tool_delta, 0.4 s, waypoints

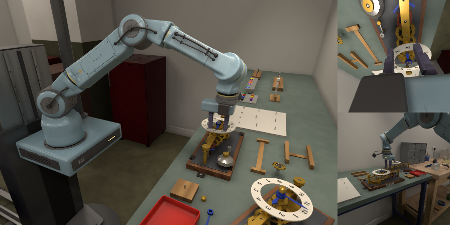R 184 342 646, 0 100 -2, -90 1 43, 39. Base. Camera 461, 0 41 91, 100 0 0

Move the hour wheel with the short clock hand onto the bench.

R439511512500500500500 B500500500
